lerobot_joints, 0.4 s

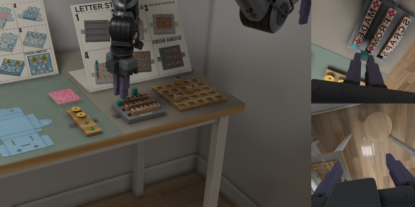R joints 44 -14 -15 63 1 -109 20, 617 -31 317, 0 0 -100, 0 -100 0, 94. L joints 33 61 -105 124 -35 -55 -37, 122 245 77, 0 0 -100, 27 -96 0, 15. Torso joints 772. Base. Camera -544 -1035 794, 47 75 -46, 86 -50 5
{"right_j1.pos": 43.7, "right_j2.pos": -14.3, "right_j3.pos": -15.1, "right_j4.pos": 63.1, "right_j5.pos": 1.3, "right_j6.pos": -108.6, "right_j7.pos": 19.5, "right_grip.pos": 100, "left_j1.pos": 32.5, "left_j2.pos": 61.3, "left_j3.pos": -104.9, "left_j4.pos": 124.3, "left_j5.pos": -34.9, "left_j6.pos": -54.8, "left_j7.pos": -37.5, "left_grip.pos": 16, "t1.pos": 772.0, "forward.pos": 0.0, "left.pos": 0.0, "turn_left.pos": 0.0}

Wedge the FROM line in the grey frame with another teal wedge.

{"right_j1.pos": 43.7, "right_j2.pos": -14.3, "right_j3.pos": -15.1, "right_j4.pos": 63.1, "right_j5.pos": 1.3, "right_j6.pos": -108.6, "right_j7.pos": 19.5, "right_grip.pos": 100, "left_j1.pos": 34.0, "left_j2.pos": 58.5, "left_j3.pos": -107.3, "left_j4.pos": 123.1, "left_j5.pos": -34.7, "left_j6.pos": -55.2, "left_j7.pos": -50.7, "left_grip.pos": 8, "t1.pos": 772.1, "forward.pos": -0.1, "left.pos": 0.1, "turn_left.pos": 0.0}
